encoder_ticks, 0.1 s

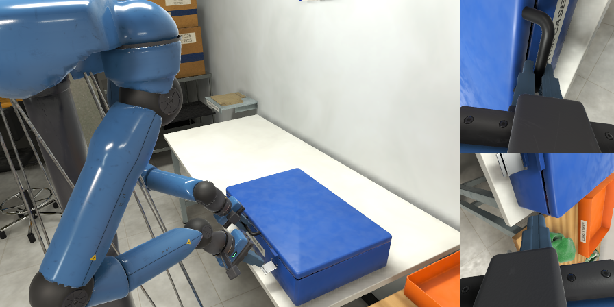R joints -26 -48 128 -29 -42 -47, 294 -191 183, 71 -1 -70, 70 -1 71, 0. L joints -51 -19 108 -30 -67 -32, 360 36 124, 60 0 -80, -80 -2 -60, 12. Torso joints 837. Base. Camera 2 -805 850, 32 84 -43, 92 -39 -7
1747,1502,3507,1715,1566,1509,0,1470,1828,3280,1706,1287,1686,12,837,0,0,2048

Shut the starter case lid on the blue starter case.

1751,1501,3507,1718,1570,1505,0,1463,1832,3276,1703,1282,1689,9,837,0,0,2048
